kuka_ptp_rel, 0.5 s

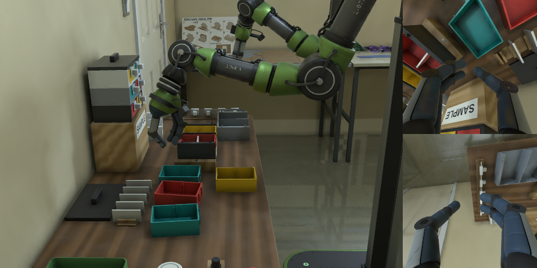R joints 26 -5 130 -30 -93 -120, 412 -425 216, 25 1 -97, 1 100 1, 36, tips 0 -27 145, 12 26 147, -12 26 147. L joints -11 16 88 -24 -78 -123, 607 142 112, 1 -16 -99, 72 69 -10, 14, tips 0 16 145, 12 -15 146, -12 -15 146. Torso joints 667. Base. Camera 438 1246 542, 6 -93 -35, -100 -6 -3

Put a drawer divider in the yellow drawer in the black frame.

R: PTP_REL {A1 0.03, A2 -0.03, A3 0.05, A4 0.02, A5 0.00, A6 -0.02}
R: GRIP(35.6)
L: PTP_REL {A1 4.70, A2 10.59, A3 -20.23, A4 -7.93, A5 -4.71, A6 25.91}
L: GRIP(14.3)
